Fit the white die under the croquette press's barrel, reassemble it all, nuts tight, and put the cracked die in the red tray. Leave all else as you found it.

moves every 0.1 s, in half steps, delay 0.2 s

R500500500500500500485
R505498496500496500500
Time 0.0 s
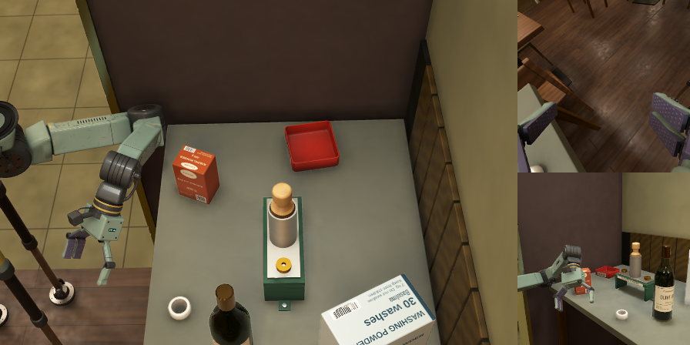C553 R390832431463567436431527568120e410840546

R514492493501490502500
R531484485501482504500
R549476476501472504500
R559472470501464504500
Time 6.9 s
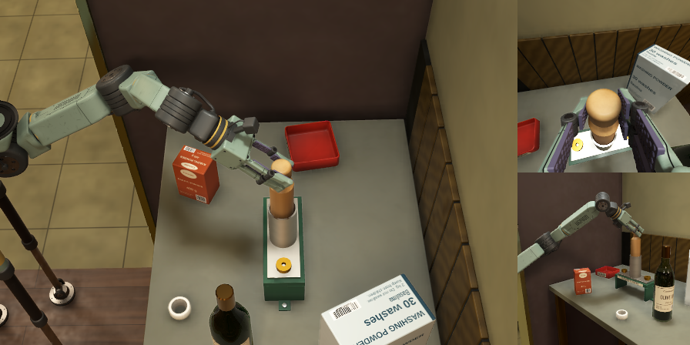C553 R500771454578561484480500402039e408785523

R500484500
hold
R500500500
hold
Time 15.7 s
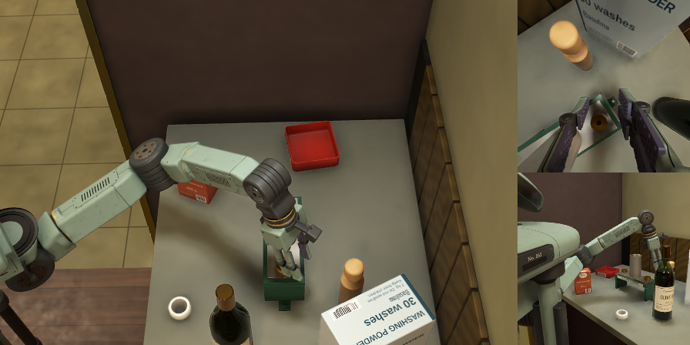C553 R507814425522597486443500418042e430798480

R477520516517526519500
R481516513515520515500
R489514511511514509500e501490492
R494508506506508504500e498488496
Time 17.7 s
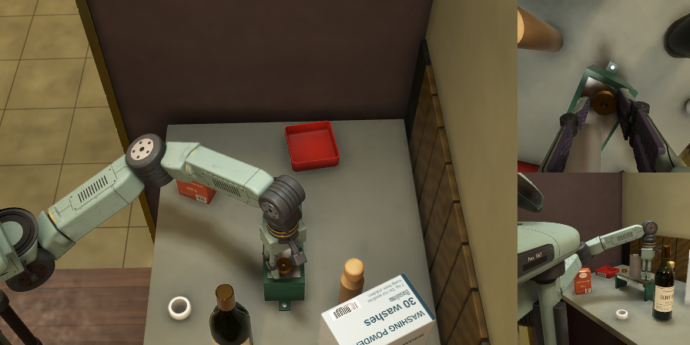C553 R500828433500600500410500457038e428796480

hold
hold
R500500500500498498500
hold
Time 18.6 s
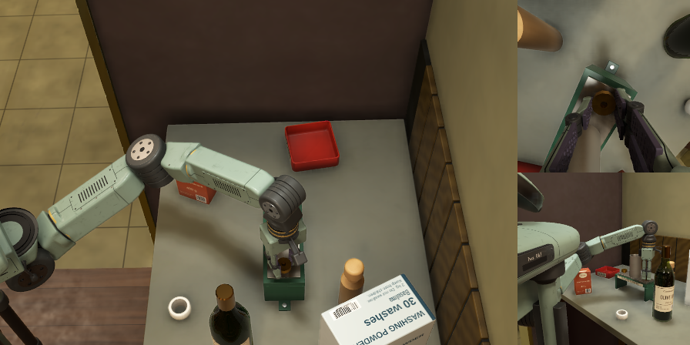C553 R500828433500600500410500456031e429796480

R500500502500412500500
R500500502500404500500
R500500502500400500500
R500500500500400500500
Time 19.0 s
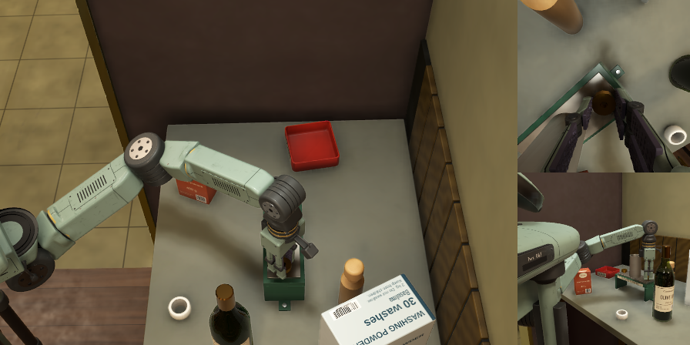C553 R500828433500600500441500420031e428794480

R500500500502400500500
R500500500502400500500
R498500502500402500500
R498500502500402500500
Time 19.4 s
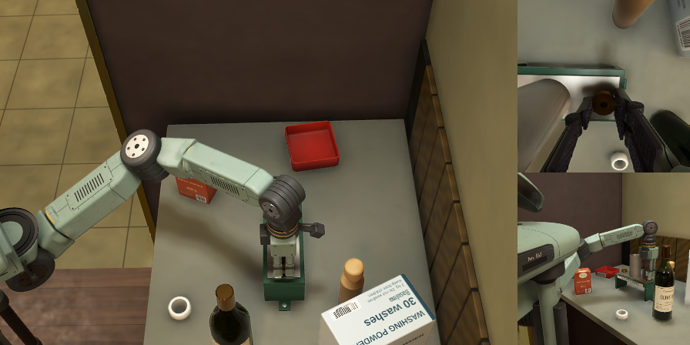C553 R500828433500600500512500401031e426791480

R498500500500400500500
R498500500500402500500
R498500500500402500500
R498500500500400502500
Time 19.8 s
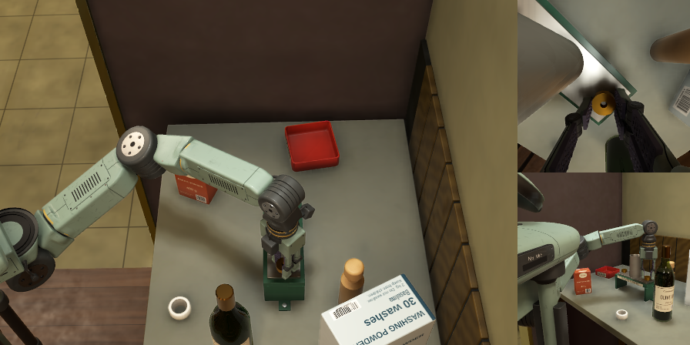C553 R500828433500600500576500435031e425787479

R498500500500404502500e498492496
R498500500500400502500e502508502
R498500500500406502500
R498500500500420502500
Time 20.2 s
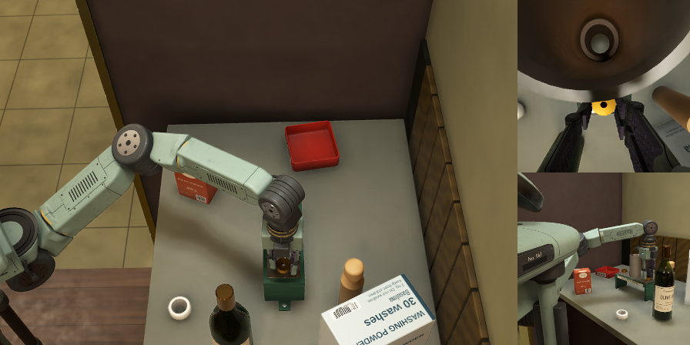C553 R500828433500600500600500503031e424784479

R498500500500444502510
R498500500500470502500
R498500498500490500500
hold
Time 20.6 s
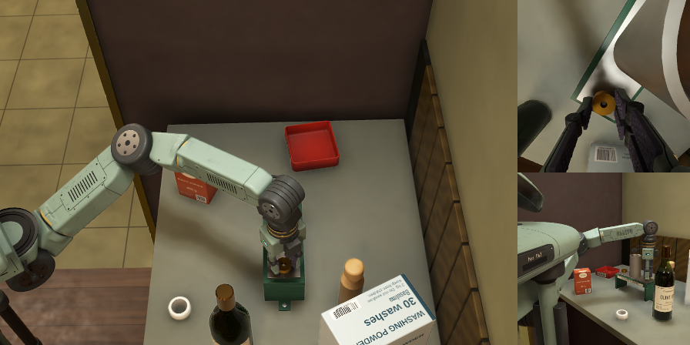C553 R500828433500600500582500557032e423783478

hold
hold
R500500500500522502500
R500500500500550502500
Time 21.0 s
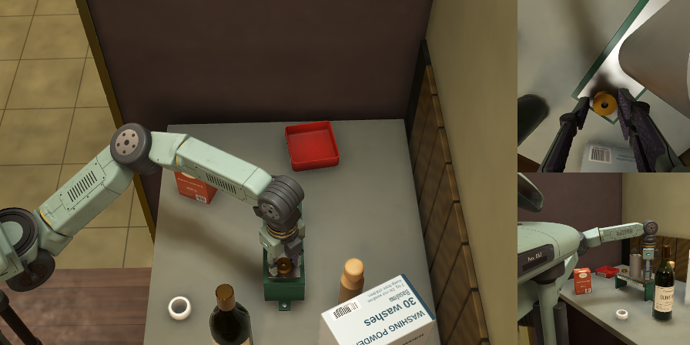C553 R500828433500600500579500561041e423783478

R500500500500578500500
R500500500500600500500
R500500502500608500500
R500500500500612500500
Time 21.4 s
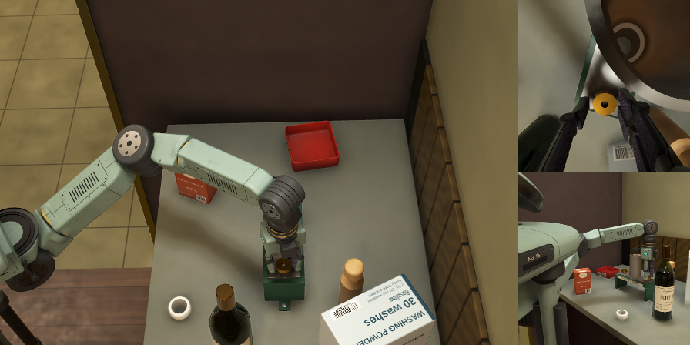C553 R500828433500600500598500522041e424785478

R500500502500610500500e510526505
R500500500500608500500
R500502500500612500500
R500500500500610500500
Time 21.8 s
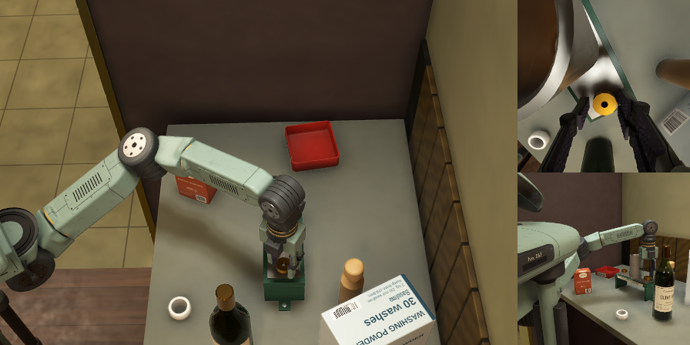C553 R500827433500600500582500443041e426789480

R500500500500610500500
R502500500500610500500
R502502502500612500500
R500500500500610500500
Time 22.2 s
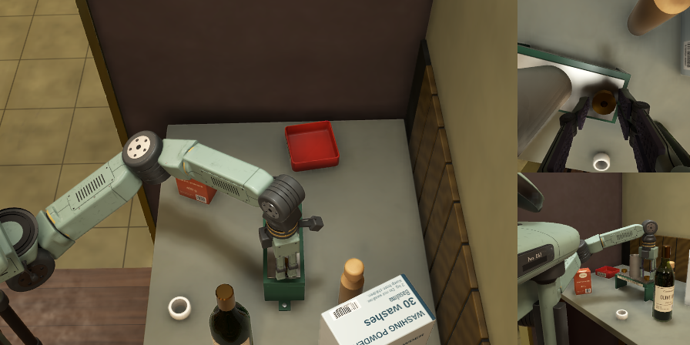C553 R500828433500600500514500401041e427793480

R500500500500610500500
R500500500500610500500
R500500500500612500500e500494498
R500500500500610500500
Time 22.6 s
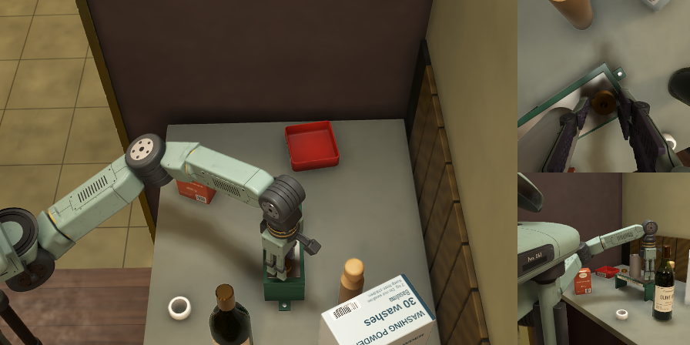C553 R500828433500600500437500423041e428795480

R500498500500610500500
R502500500500612500500
R500502500500610500500e500496500
R500500498500612500500e496490500
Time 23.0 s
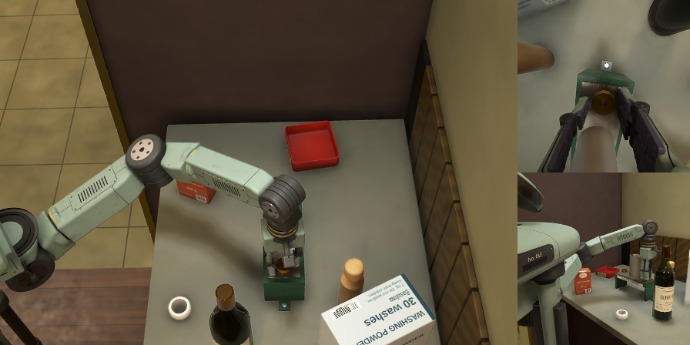C553 R500827433500600500400500494041e429796480

R500498498500612500500
R500500500500610500500
R500502500500608500500e500502500
R498500500500608500500e494488500
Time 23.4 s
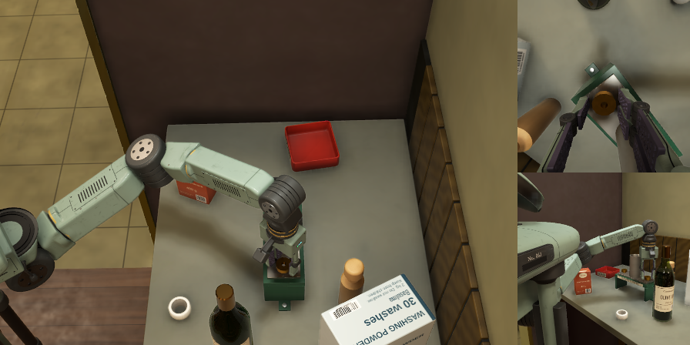C553 R500827433500600500429500570041e429795480

R498498500500608500500
R500500500500606500500
R500502500500588500500
R500500500500558500460
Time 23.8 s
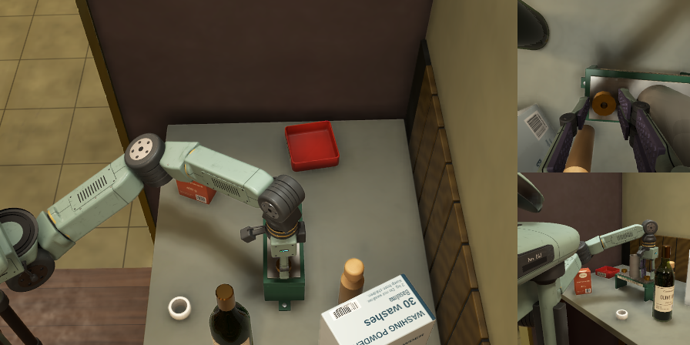C553 R500827433500600500503500600041e428795480

R500500500500510500500
R500500500500464500500
R500500500500426500500
R500500498500402500500
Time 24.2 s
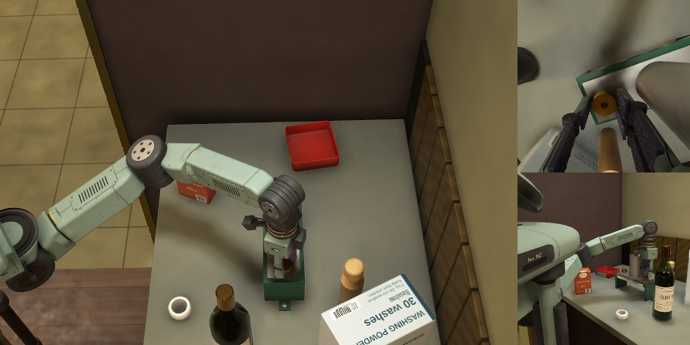C553 R500828433500600500529500596034e429797480

R500498500500390500500
R500498500500390500500
R500498500500390500500
R500498500500388500500
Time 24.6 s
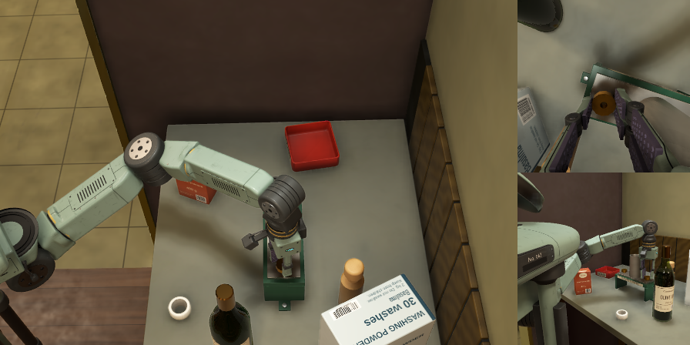C553 R500828433500600500459500591031e428794480

R500498500500390500500
R500498500500388500500
R500498500500390500500
R500498502500388500500
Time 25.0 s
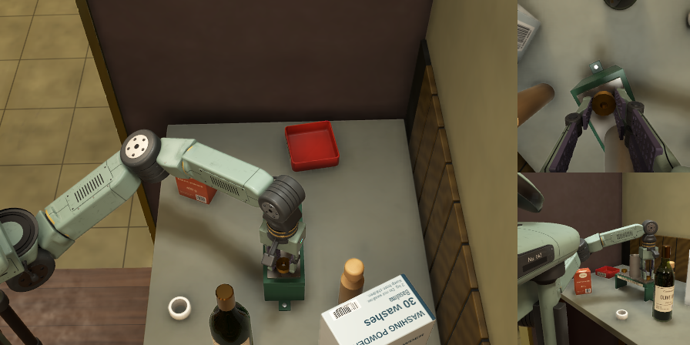C553 R500828433500600500405500531031e427791480

R500498502500388500500
R500498502500388500500e490474495
R500498502500390500500
R498498502500388500500e496490498
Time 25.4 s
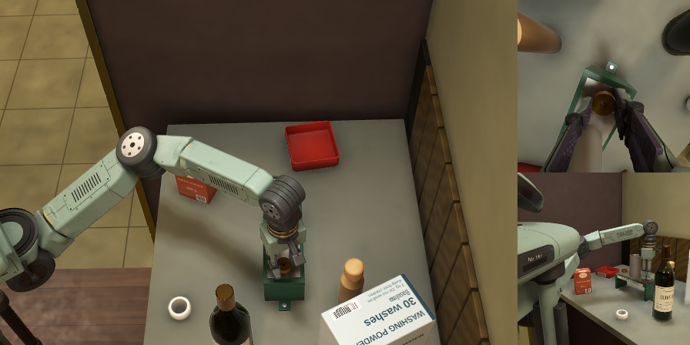C553 R500828433500600500413500451031e425788479

R498498502500390500500e500502502
R498498502500388500500
R498498502500388500500e500502502
R498498502500390500500
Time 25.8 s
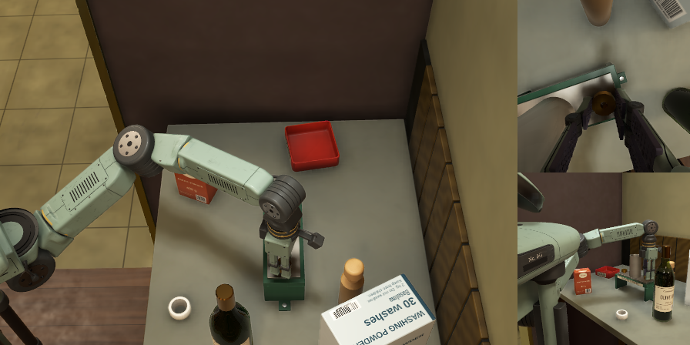C553 R500828433500600500478500403031e424785478

R498498502500390500500e498496500
R498498502500388500500e502506504
R496498500500388500500
R496498500500390500500e500500502
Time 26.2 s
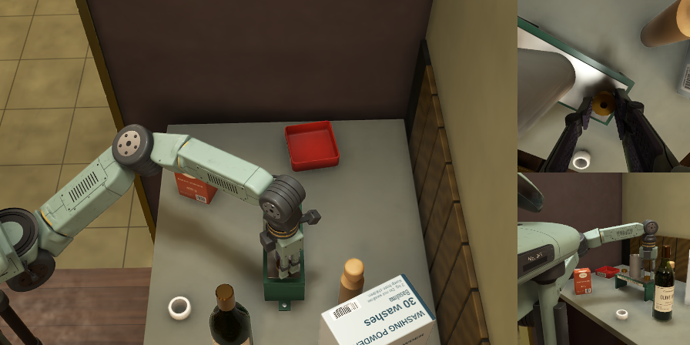C553 R500828433500600500557500418031e424784478

R496498500500388500500e500504502
R498498500500388500500
R498498500500388500500
R498498500500392500500
